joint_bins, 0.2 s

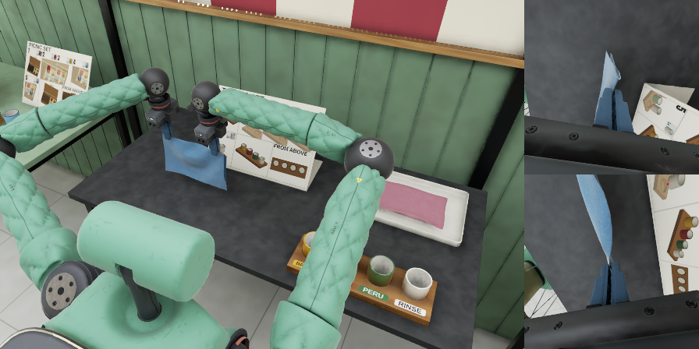R joints 111 5 -89 92 -74 91 0, 660 250 199, 8 0 -100, 100 -4 8, 2. L joints 124 70 -105 112 104 -98 -50, 665 441 200, 8 0 -100, 100 -4 8, 2. Torso joints 490. Base. Camera -196 -357 971, 68 35 -64, 45 -89 -1

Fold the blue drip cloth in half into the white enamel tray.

128 146 127 143 125 127 124 5 125 114 129 131 130 137 144 9 129 128 128 128
